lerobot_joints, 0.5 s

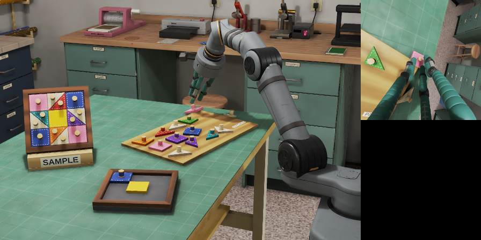R joints 10 31 36 50 -17 74 55, 661 -395 68, 43 -30 -85, 76 -38 52, 26. Torso joints 537. Camera 7 1317 641, 36 -87 -34, -93 -38 -2
{"j1.pos": 9.8, "j2.pos": 31.4, "j3.pos": 35.6, "j4.pos": 50.0, "j5.pos": -17.0, "j6.pos": 74.4, "j7.pos": 55.0, "grip.pos": 21, "t1.pos": 536.7}

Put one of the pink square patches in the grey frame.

{"j1.pos": 10.1, "j2.pos": 30.9, "j3.pos": 37.8, "j4.pos": 48.7, "j5.pos": -17.0, "j6.pos": 73.1, "j7.pos": 56.3, "grip.pos": 21, "t1.pos": 536.7}
